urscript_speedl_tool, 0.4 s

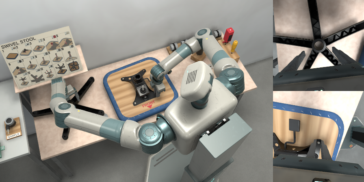R 68 1708 946, 0 100 0, 41 0 -91, 19. L -501 1693 869, 0 100 0, 81 0 58, 122. Base. Camera 1784, -3 87 49, 100 4 0

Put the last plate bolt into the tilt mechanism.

speedl(in_tool([0.000, 0.000, -0.009, 0.00, 0.00, 0.00]), a=5) # right
rq_move(221) # right
speedl(in_tool([0.000, 0.000, 0.000, 0.00, 0.00, 0.00]), a=5) # left
rq_move(12) # left
set_base([0.000, 0.000, 0.000])
